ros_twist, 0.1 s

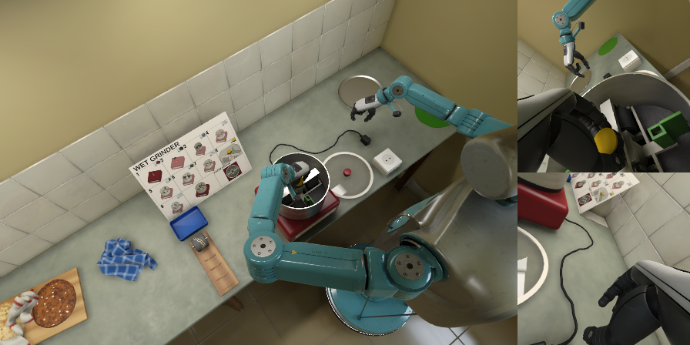R 549 -233 138, 0 0 -100, 71 70 0, 20, tips 15 23 124, 15 71 126, 6 43 75. L 446 182 224, 0 0 -100, -22 98 0, 33, tips 16 -23 124, 21 -70 125, 4 -71 124. Base. Camera 89 522 1289, 40 -21 -89, -57 -82 -7

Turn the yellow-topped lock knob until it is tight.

right_twist: {linear: {x: 0.000, y: 0.000, z: 0.000}, angular: {x: 0.00, y: 0.00, z: 0.00}}
right_gripper: {position: 0.020}
right_thumb: {thumb_x: 0.000, thumb_y: 0.000, thumb_z: 0.000}
right_index: {index_x: 0.000, index_y: 0.000, index_z: 0.000}
right_middle: {middle_x: 0.000, middle_y: 0.000, middle_z: 0.000}
left_twist: {linear: {x: -0.005, y: -0.001, z: 0.000}, angular: {x: -0.03, y: 0.01, z: -1.78}}
left_gripper: {position: 0.018}
left_thumb: {thumb_x: -0.004, thumb_y: 0.010, thumb_z: 0.010}
left_index: {index_x: 0.000, index_y: 0.000, index_z: 0.000}
left_middle: {middle_x: 0.000, middle_y: 0.000, middle_z: 0.000}
cmd_vel: {linear: {x: 0.000, y: 0.000}, angular: {z: 0.00}}
